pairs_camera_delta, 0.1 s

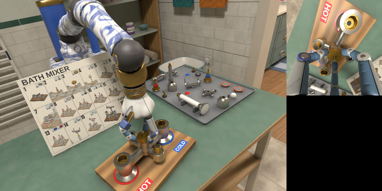R 0 119 559, 13 85 51, -67 -31 68, 40, tips 0 -28 147, 25 15 146, -22 15 146. Base. Camera 498, -13 -84 -52

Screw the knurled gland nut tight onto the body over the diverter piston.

position x=+0 y=+0 z=+0 rotation rx=+0.0 ry=-0.1 rz=+0.0 grip=+10 thumb thumb_x=+0 thumb_y=-5 thumb_z=+0 index index_x=+4 index_y=+3 index_z=+0 middle middle_x=-5 middle_y=+2 middle_z=+0 | base forward=+0 left=+0 turn_left=+0.0
